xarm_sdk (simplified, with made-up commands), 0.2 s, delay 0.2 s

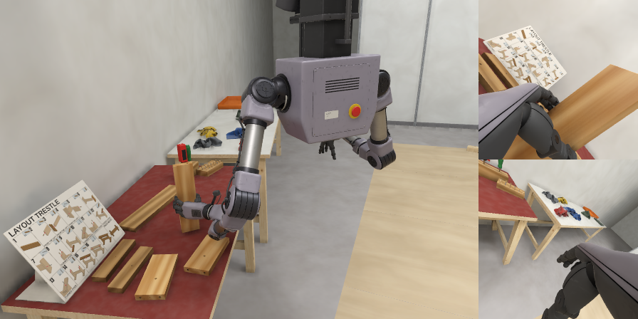R 498 -373 176, 0 0 -100, 100 0 0, 96, tips 15 -12 123, 26 105 124, 5 106 125, -16 106 122, -40 102 103. L 347 444 169, 100 1 0, 1 -100 0, 74, tips 15 -1 126, 24 -89 126, 5 -90 125, -15 -90 122, -36 -86 109. Base. Camera -948 657 801, 88 -32 -34, -35 -93 -6
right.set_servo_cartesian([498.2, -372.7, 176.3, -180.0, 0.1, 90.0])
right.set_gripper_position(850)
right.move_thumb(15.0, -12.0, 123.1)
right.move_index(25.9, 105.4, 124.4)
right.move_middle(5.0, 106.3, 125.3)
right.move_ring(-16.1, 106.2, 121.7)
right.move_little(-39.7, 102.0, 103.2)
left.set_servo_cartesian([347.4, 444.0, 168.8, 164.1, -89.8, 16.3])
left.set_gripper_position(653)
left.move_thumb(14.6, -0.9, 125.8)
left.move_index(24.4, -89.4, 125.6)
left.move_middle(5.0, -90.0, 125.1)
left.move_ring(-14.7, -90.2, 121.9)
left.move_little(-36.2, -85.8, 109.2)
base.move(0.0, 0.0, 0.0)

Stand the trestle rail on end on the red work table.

right.set_servo_cartesian([498.4, -372.4, 176.3, -180.0, 0.0, 90.0])
left.set_servo_cartesian([347.8, 444.9, 162.5, 173.1, -89.8, 7.3])
left.set_gripper_position(522)
left.move_thumb(17.9, -26.9, 125.8)
left.move_index(23.4, -71.4, 125.1)
left.move_middle(4.0, -81.0, 125.1)
left.move_ring(-14.7, -86.1, 121.9)
left.move_little(-36.3, -86.5, 109.3)
